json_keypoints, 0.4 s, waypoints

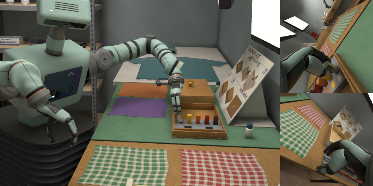R 485 -300 143, 0 0 -100, 96 30 0, 44, tips 13 11 104, 20 67 105, 5 68 105. L 520 261 71, 32 -13 -94, -48 84 -28, 12, tips 12 -28 104, 20 -52 106, 5 -52 105. Base. Camera 1157 -868 553, -56 77 -30, 81 59 1
{"right": {"points": [484.8, -299.7, 262.7, 454.5, -309.2, 142.6, 515.3, -290.3, 142.7], "thumb": [12.7, 11.3, 104.2], "index": [19.8, 67.2, 105.1], "middle": [5.2, 67.9, 105.0]}, "left": {"points": [482.4, 276.4, 184.1, 512.8, 274.1, 67.0, 527.9, 247.6, 75.7], "thumb": [12.3, -27.9, 104.4], "index": [19.9, -52.3, 105.6], "middle": [5.1, -52.3, 105.3]}, "base": [0.0, 0.0, 0.000]}

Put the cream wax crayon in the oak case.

{"right": {"points": [484.8, -299.5, 262.4, 454.8, -309.3, 142.3, 516.0, -290.3, 142.6], "thumb": [12.8, 11.0, 104.2], "index": [19.8, 67.4, 105.1], "middle": [5.2, 66.9, 104.9]}, "left": {"points": [521.5, 268.8, 187.2, 526.1, 267.7, 66.9, 536.5, 250.8, 69.1], "thumb": [12.9, -37.2, 101.6], "index": [19.3, -48.2, 104.5], "middle": [4.8, -47.6, 103.8]}, "base": [0.6, -0.8, 0.000]}
